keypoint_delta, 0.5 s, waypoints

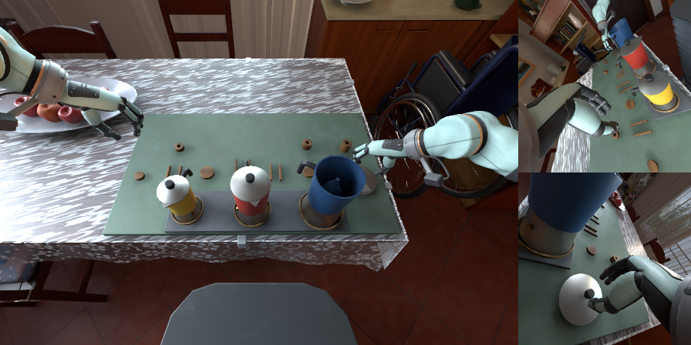R 276 477 306, -1 100 -1, -82 0 57, 37, tips 13 14 104, 18 65 105, 3 64 105. L -265 333 296, 1 100 -1, -93 0 -37, 23, tips 13 -21 105, 18 -57 106, 3 -57 106. Head 0 49. Camera 1319, 0 85 52, 100 0 0

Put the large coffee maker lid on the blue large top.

R500500500504500497497500503t500500500i500500500m500500500 L451513515504499501491500507t500500500i500500500m500500500
